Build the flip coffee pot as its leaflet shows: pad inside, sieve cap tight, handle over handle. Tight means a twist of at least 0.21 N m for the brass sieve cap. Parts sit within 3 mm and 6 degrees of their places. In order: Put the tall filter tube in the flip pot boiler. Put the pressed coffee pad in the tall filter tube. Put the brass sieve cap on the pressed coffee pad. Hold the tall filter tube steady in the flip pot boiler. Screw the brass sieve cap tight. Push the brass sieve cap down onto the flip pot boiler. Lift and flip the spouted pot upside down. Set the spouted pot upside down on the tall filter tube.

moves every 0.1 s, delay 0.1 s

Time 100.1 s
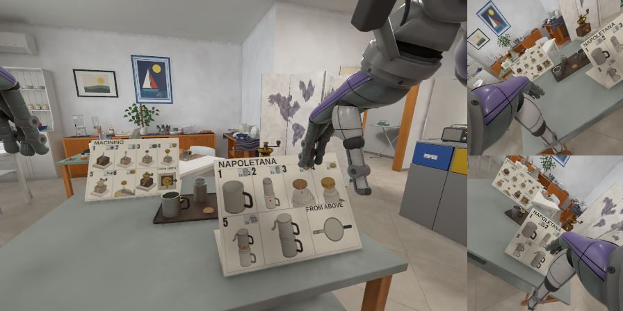C513 R536517315500600500479500598096t515488623i521606624m504606625r487607622e603510278 L435507297500600500521500402096t515512623i521394624m504394625r487393622e391504239 E488513

hold
R500497500e497502504 L500497499e501501506
R500489499e493502511 L500489499e503502514
R500481499e490498514 L501481499e505496517
R500475500e489491512 L500476500e505486510
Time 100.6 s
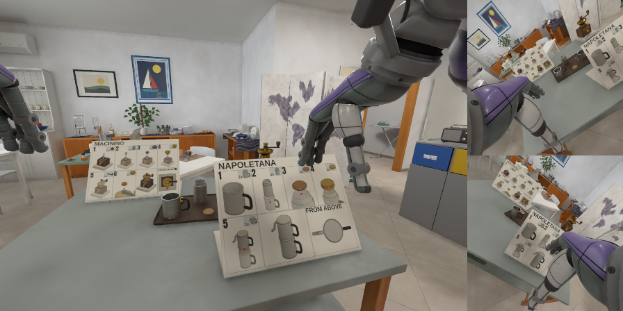C513 R536516315500600500479500598096t515488623i521606624m504606625r487607622e600514283 L435506297500600500521500402096t515512623i521394624m504394625r487393622e392507244 E488513

R500473500e488488510 L500473500e505479503
R500477500e491488507 L500477500e503480500
R500481500e496485503 L500480500e502481499
R499486501e501484498 L500486501e499483498
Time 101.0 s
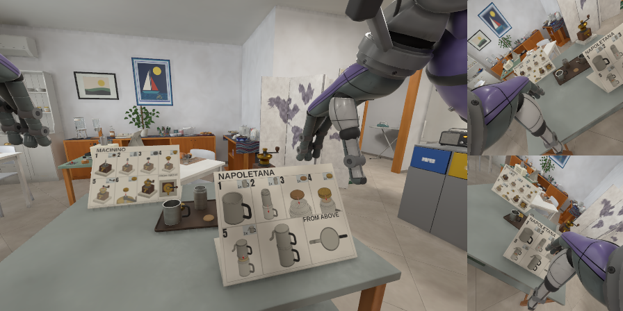C513 R536515317500600500479500598096t515488623i521606624m504606625r487607622e596517288 L435504299500600500521500402096t515512623i521394624m504394625r487393622e394508247 E488513

R499493501 L500493502
hold
hold
hold
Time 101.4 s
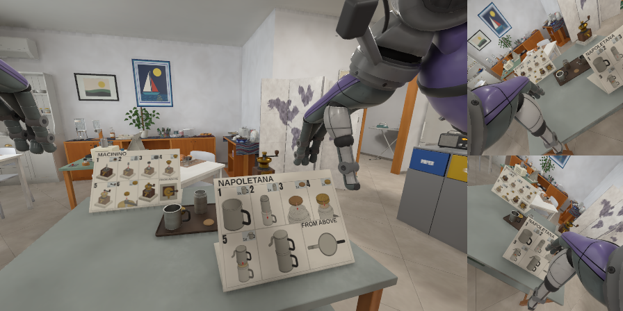C513 R535516319500600500479500598096t515488623i521606624m504606625r487607622e596518288 L435506300500600500521500402096t515512623i521394624m504394625r487393622e393509247 E488513

hold
hold
B501502498
B504505494
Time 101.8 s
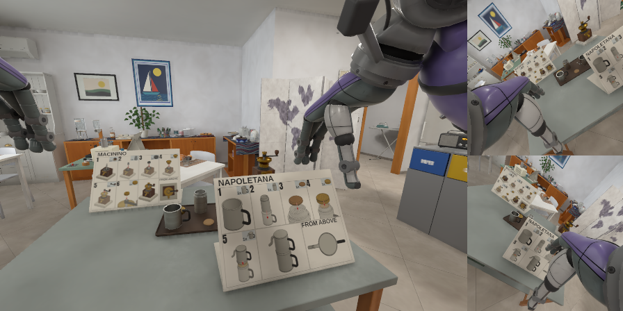C513 R535516318500600500479500598096t515488623i521606624m504606625r487607622e596518288 L435506300500600500521500402096t515512623i521394624m504394625r487393622e393509247 E488513

L499500500 B507509489
R499500501 B511513484
B514517480
B516520476
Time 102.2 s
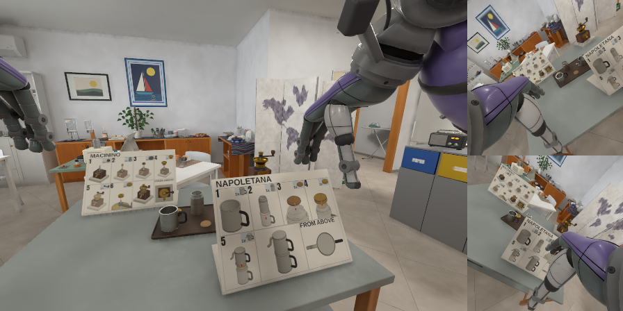C513 R535516319500600500479500598096t515488623i521606624m504606625r487607622e596518288 L435506300500600500521500402096t515512623i521394624m504394625r487393622e394509246 E488513

B519523471
B522526467
B525529463
B526531461
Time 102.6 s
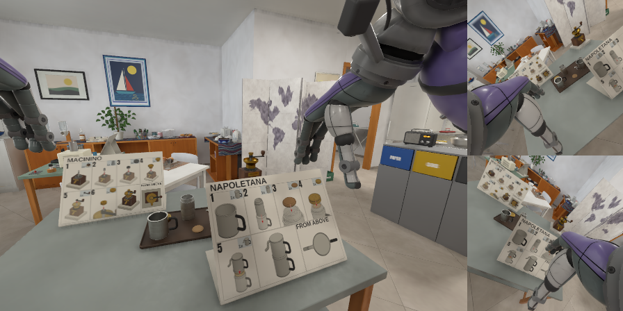C513 R535516319500600500479500598096t515488623i521606624m504606625r487607622e596518289 L435506300500600500521500402096t515512623i521394624m504394625r487393622e394509245 E488513

B528534458
B529535456
B531537453
B532538453
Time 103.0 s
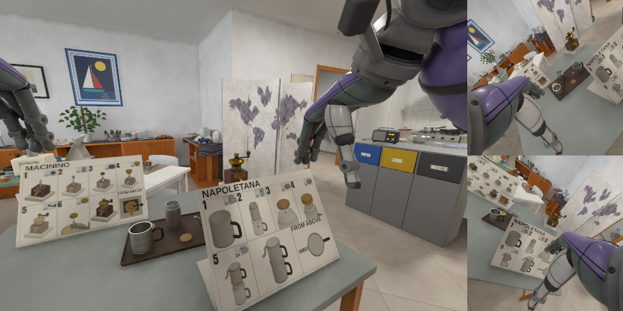C513 R535516319500600500479500598096t515488623i521606624m504606625r487607622e597518289 L435506300500600500521500402096t515512623i521394624m504394625r487393622e395509244 E488513

B533539452
B534539451
B533538451
B533539451
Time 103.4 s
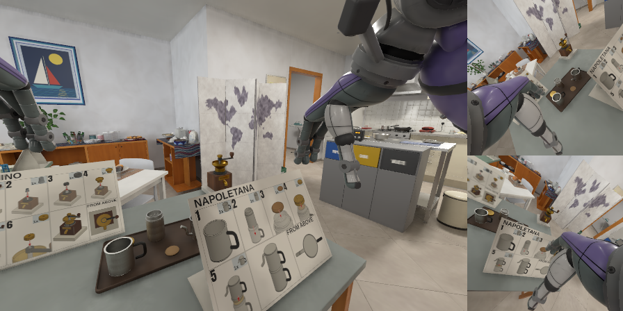C513 R535516319500600500479500598096t515488623i521606624m504606625r487607622e596518288 L435506300500600500521500402096t515512623i521394624m504394625r487393622e393509247 E488513

B532538452
B531536455
B529535457
B528533459
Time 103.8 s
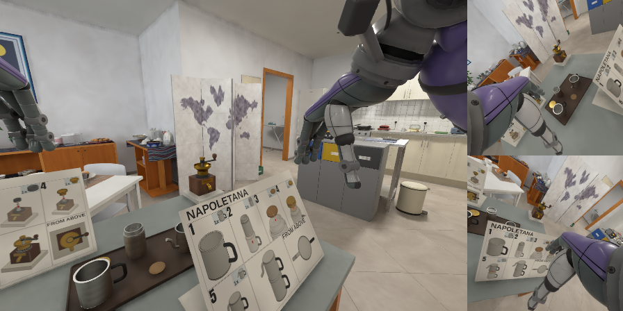C513 R535516319500600500479500598096t515488623i521606624m504606625r487607622e597518288 L435506300500600500521500402096t515512623i521394624m504394625r487393622e395509244 E488513

B526531460
B523528465
B521525469
B518522473
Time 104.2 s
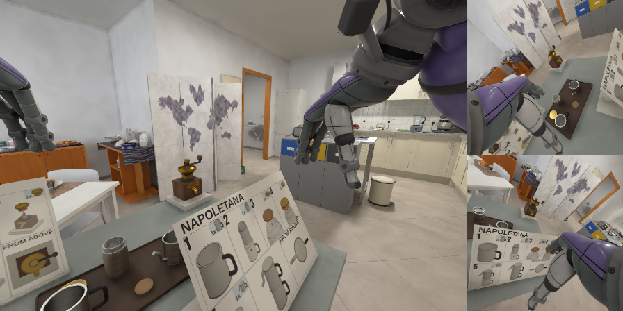C513 R535516319500600500479500598096t515488623i521606624m504606625r487607622e596518288 L435506300500600500521500402096t515512623i521394624m504394625r487393622e393509247 E488513

B516519476
B512516481
B509512485
B506508490
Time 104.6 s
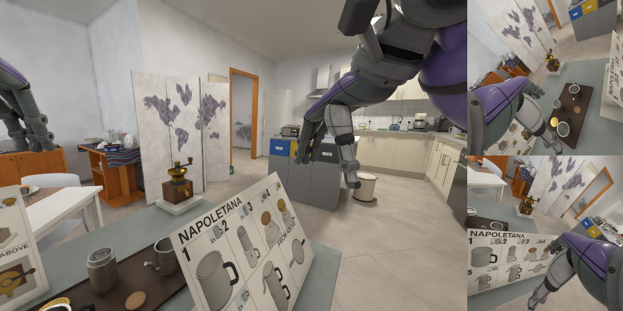C513 R535516319500600500479500598096t515488623i521606624m504606625r487607622e597518288 L435506300500600500521500402096t515512623i521394624m504394625r487393622e394509246 E488513

hold
hold
hold
hold
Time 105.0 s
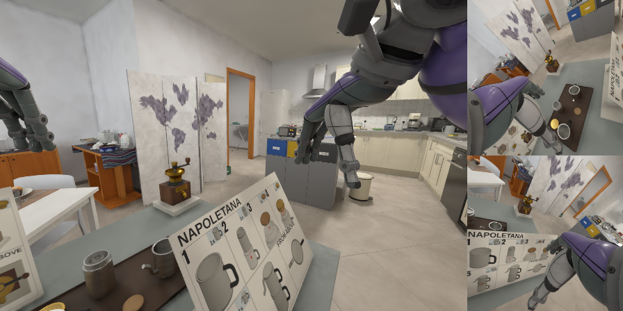C513 R535516319500600500479500598096t515488623i521606624m504606625r487607622e596518288 L435506300500600500521500402096t515512623i521394624m504394625r487393622e393509247 E488513

hold
hold
E511507
E537523
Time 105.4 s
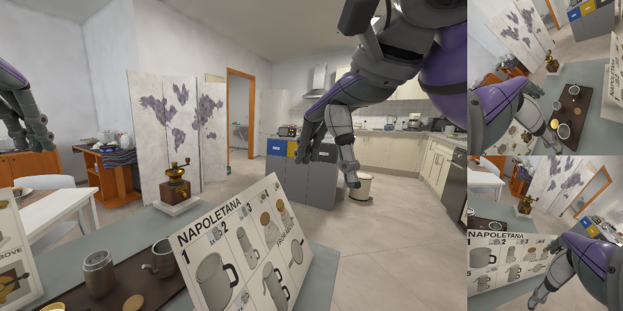C513 R535516318500600500479500598096t515488623i521606624m504606625r487607622e596518288 L435506300500600500521500402096t515512623i521394624m504394625r487393622e393509247 E488513

E571544
E603564
E625578
E632582
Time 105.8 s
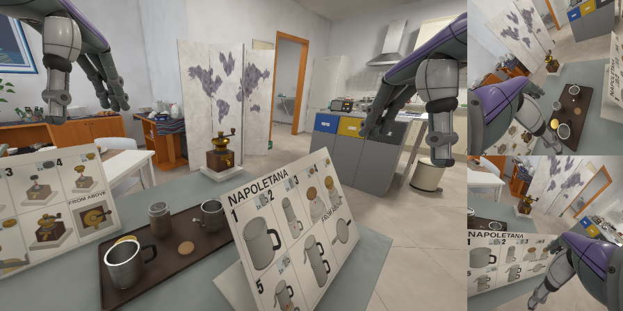C524 R561512306500600500509500600096t515488623i521606624m504606625r487607622e610513259 L459502317500600500492500400096t515512623i521394624m504394625r487393622e404504278 E505524

E623576
E598560
E562538
hold
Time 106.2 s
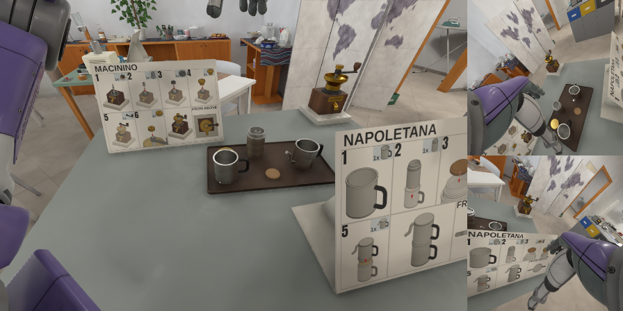C542 R592505269500600500557500582096t515488623i521606624m504606625r487607622e611506203 L510495330500600500443500418096t515512623i521394624m504394625r487393622e442497323 E535542

hold
hold
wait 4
Lr500502500
Li501500500m501500500r500520501
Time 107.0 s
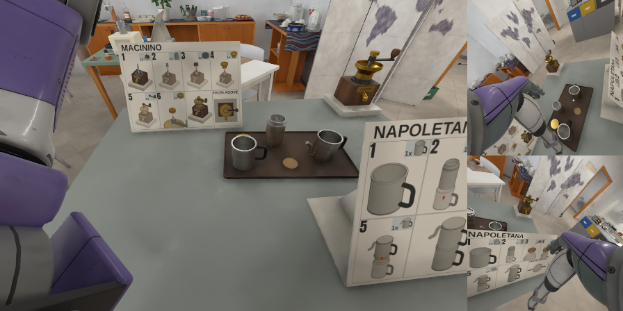C544 R593504265500600500560500580096t515488623i521606624m504606625r487607622e610506199 L514494329500600500440500420096t515512623i521394624m504394625r487394622e446497326 E537543

Li502500500r501551487
Li502500500m502500500r502562457
Lr502541448
Lr502514463
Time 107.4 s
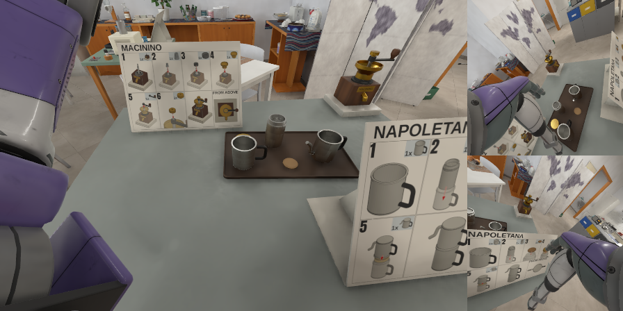C544 R593504265500600500560500580096t515488623i521606624m504606625r487607622e610506199 L514494329500600500440500420096t515512623i523394624m506394625r489459583e446497326 E537543

Lr501501484
Lr500500494
L500501501t500497501i501506501m500503500
L502506504t500492501i501508501m500508500e495502500
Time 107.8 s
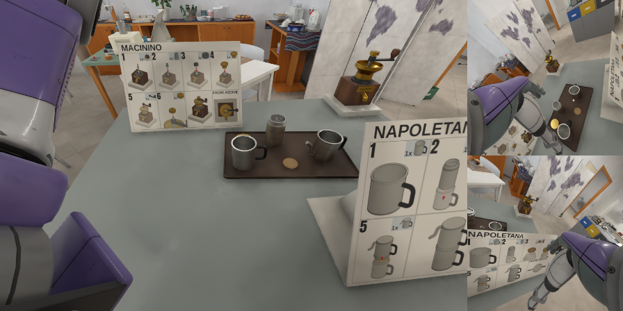C544 R593504265500600500560500580096t515488623i521606624m504606625r487607622e610506199 L514494330500600500440500420096t515512623i523396625m506394625r490460566e446497326 E537543

L505514510t500488501i500507501m500512500e491504500
L508526518500499500500t500494500i500505500m500505500e491510502
L511535525t500496500i500505500m500505500e493518505
L514543530500499500500t500492501i500505500m500504500r500500499
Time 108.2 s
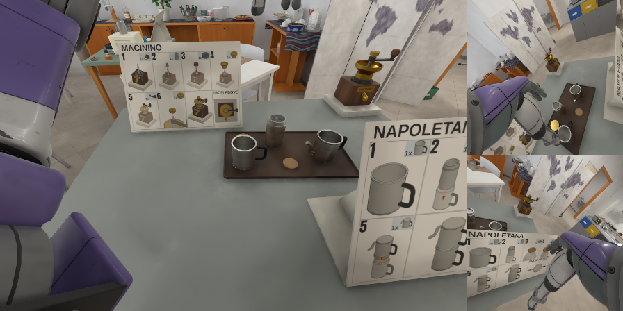C544 R593504265500600500560500580096t515488623i521606624m504606625r487607622e610506199 L516502335500600500440500420083t515502624i524405626m506404625r490460566e444499326 E537543

L514545532500498500500t500498500i500501500m500502500r501500500
L515546532m500501500
L515545532500498499500r500500501
L515546532
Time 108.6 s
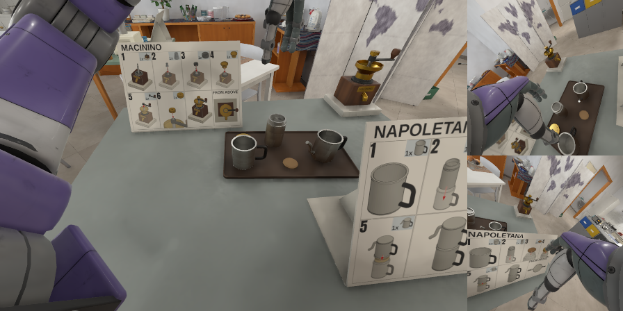C544 R593504265500600500560500580096t515488623i521606624m504606625r487607622e610506199 L522520348500600500442499419077t515499624i524407626m506407625r491460566e443509329 E537543

L514546532501498500500
L514546532
L515546533
L515546533500498499500
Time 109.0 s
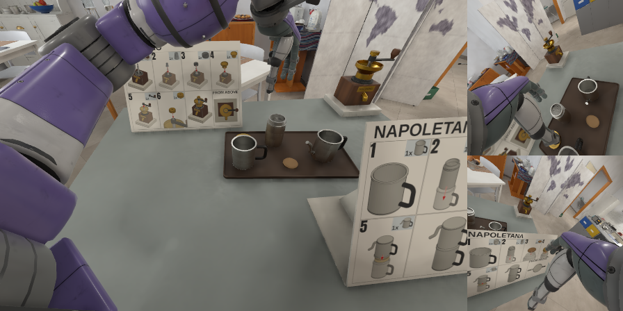C544 R593504265500600500560500580096t515488623i521606624m504606625r487607622e610506199 L529542363499600500443499418078t515500624i524407626m506407625r490460566e446520331 E537543

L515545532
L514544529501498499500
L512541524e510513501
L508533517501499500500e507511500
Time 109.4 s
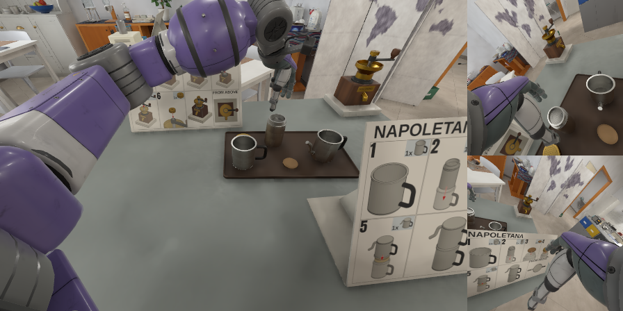C544 R593504265500600500560500580096t515488623i521606624m504606625r487607622e610506199 L535560375500600500446499416078t515500624i524407626m506407625r490460567e451528332 E537543

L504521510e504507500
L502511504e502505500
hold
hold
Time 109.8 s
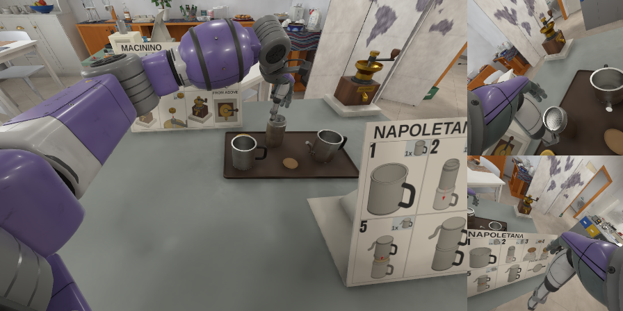C544 R593505265500600500560500580096t515488623i521606624m504606625r487607622e610506199 L536566377500600500446500416078t515500624i524407626m506407625r490460567e452530332 E537543

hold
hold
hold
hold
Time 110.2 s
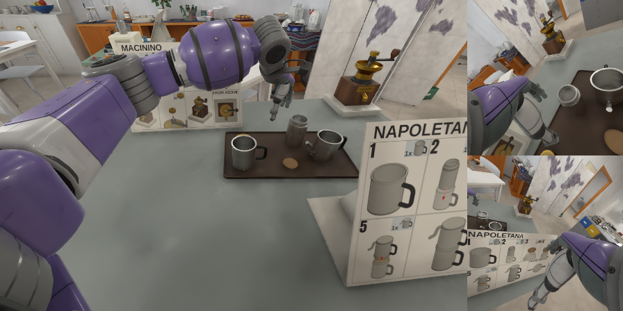C544 R593505265500600500560500580096t515488623i521606624m504606625r487607622e610506199 L536566377500600500446500416078t515500624i524407626m506407625r490460567e452530332 E537543

L509498500500498500500
L520496499500497500500
L532496498500496500500
L536498499500495500500
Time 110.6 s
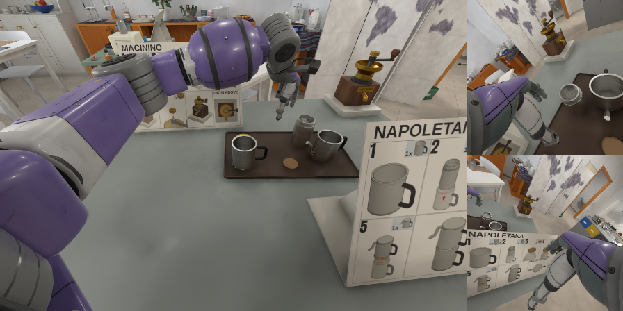C544 R593505265500600500560500580096t515488623i521606624m504606625r487607622e610506199 L541565377500600500448500414078t515500624i524407626m506407625r490460567e456529332 E537543

L530501499500495500500
L518504499
L508504500
L503502500500499500500
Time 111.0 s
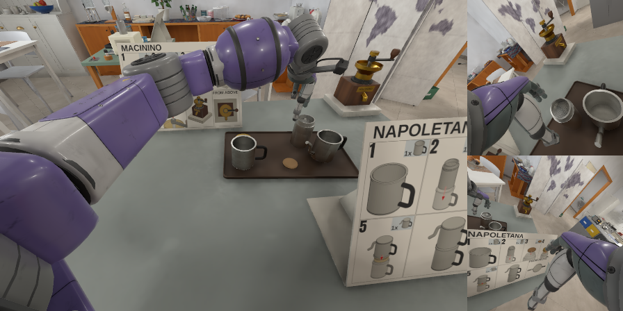C544 R593505265500600500560500580096t515488623i521606624m504606625r487607622e610506199 L552566377500600500453500412078t515500624i524407626m506407625r490460567e469529331 E537543

L500500500
hold
hold
hold
L507498500500501500500
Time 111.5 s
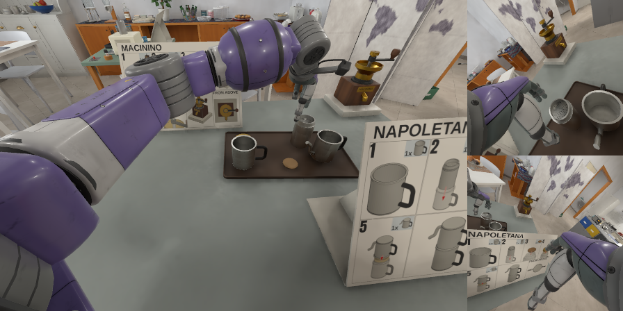C544 R593505265500600500560500580096t515488623i521606624m504606625r487607622e610506199 L552566377500600500454500411078t515500624i524407626m506407625r490460567e470529331 E537543

L515497500500502500500
L518499499500503500500
L515502499
L508502499501501499500
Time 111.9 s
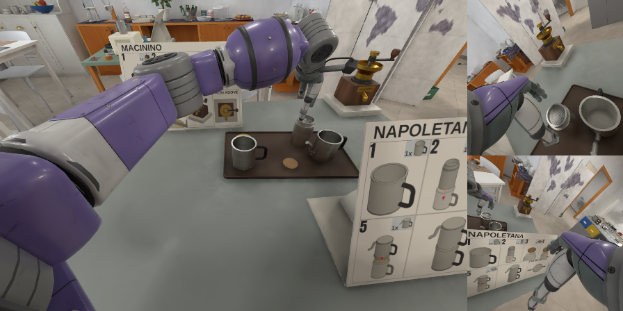C544 R593505265500600500560500580096t515488623i521606624m504606625r487607622e610506199 L557566377499600500451499413078t515500624i524407626m506407625r490460567e476529330 E537543

L502501500
L500501500500501500500
hold
L501500500500500500500
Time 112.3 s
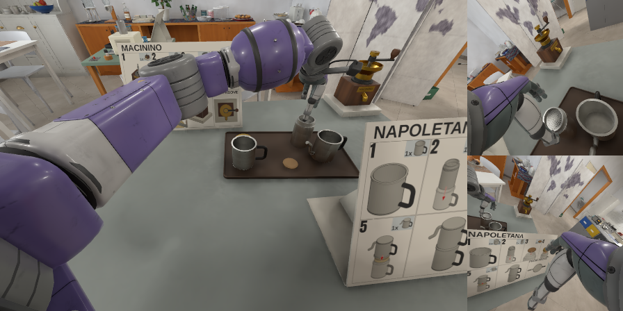C544 R593504265500600500560500580096t515488623i521606624m504606625r487607622e610506199 L559566376500600500450500413078t515500624i524407626m506407625r490460567e476529330 E537543

hold
hold
L500503500t500496500i500502500m500503500
L500507500t500494500i500504500m500505500
L499513500t500494500i500504500m500505500
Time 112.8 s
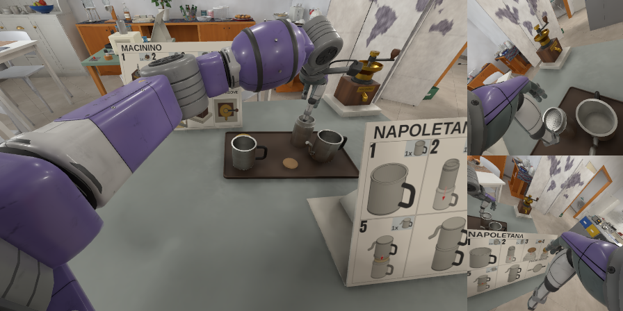C544 R593505265500600500560500580096t515488623i521606624m504606625r487607622e610506199 L559566376500600500450500413077t515499624i524407626m506408625r490460567e476529330 E537543

L500516500t500494500i500505500m500505500
L500515500t500495500i500504500m500505500e499504500
L500510500t500495500i500505500m500505500
L500505501t500495500i500505500m500505500
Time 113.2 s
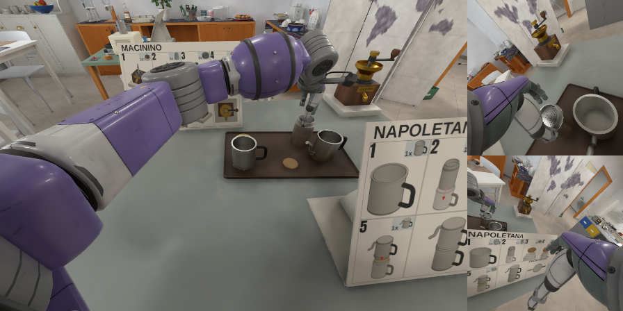C544 R593505265500600500560500580096t515488623i521606624m504606625r487607622e610506199 L559573377500600500450500413062t515491624i524414625m506415625r490460567e475532330 E537543

L500503500t500496500i500505500m500505500
Lt500496500i500505500m500505500
Lt500496500i500505500m500505500
Lt500501500i500505500m500505500
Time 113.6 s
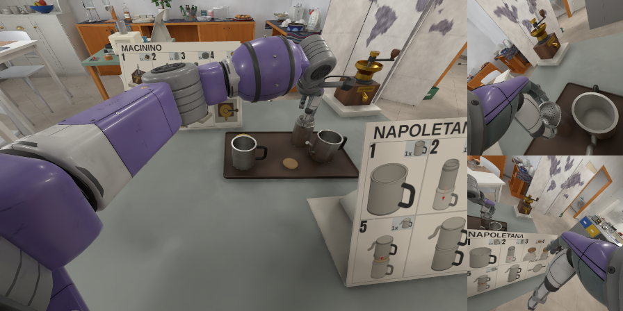C544 R593505265500600500560500580096t515488623i521606624m504606625r487607622e610506199 L559574377500600500450500413052t515487624i524419625m506420625r490460567e476532330 E537543

Li500505500m501500500
Li500505500
Li500506500m500498500
Lt500491499i500503499m500505499r500500499
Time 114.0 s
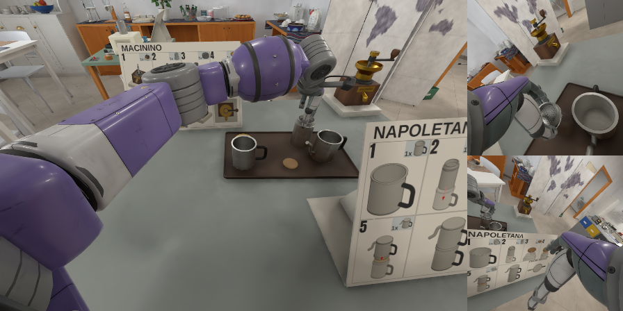C544 R593505265500600500560500580096t515488623i521606624m504606625r487607622e610506199 L559574377500600500451500413051t515489624i524425626m507421626r490460567e475532330 E537543

Lt501482498i499506499m499509498r500500497
L499499500t502475496i499509498m500512497
L497495499t502477496r500500497
L493488497i499512498m500512497r500500497
